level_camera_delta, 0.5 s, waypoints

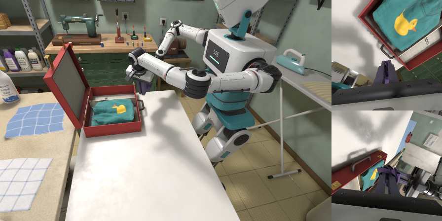R -84 516 840, -30 35 -89, 22 -88 -42, 9. L -92 536 810, 3 94 35, -94 -9 32, 10. Base. Camera 681, 4 63 78, 100 -7 0

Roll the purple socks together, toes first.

R501498503501499501501 L500500500500500500497
